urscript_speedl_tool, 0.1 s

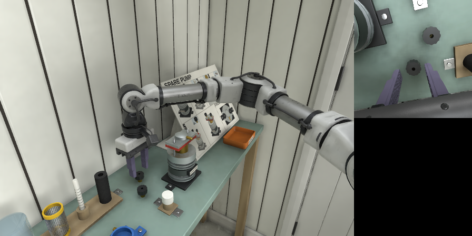R -123 397 522, 0 100 0, -57 0 -82, 42. Camera 445, -1 41 91, 100 2 0

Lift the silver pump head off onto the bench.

speedl(in_tool([0.037, -0.034, -0.225, 0.00, 0.00, 0.00]), a=5)
rq_move(66)
